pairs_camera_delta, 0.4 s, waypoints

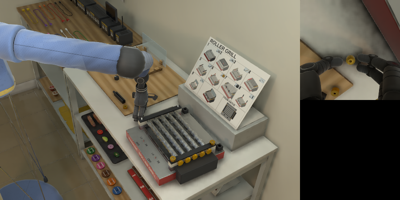R -45 88 1907, -1 78 63, -25 60 -76, 36, tips 0 -30 159, 15 28 160, -15 29 160. Base. Camera 2160, 0 -78 -63

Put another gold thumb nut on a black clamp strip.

position x=+0 y=+6 z=+5 rotation rx=+0.3 ry=+0.1 rz=-0.1 thumb thumb_x=+0 thumb_y=+0 thumb_z=+0 index index_x=+0 index_y=+0 index_z=+0 middle middle_x=+0 middle_y=+0 middle_z=+0 | base forward=+0 left=+0 turn_left=+0.0
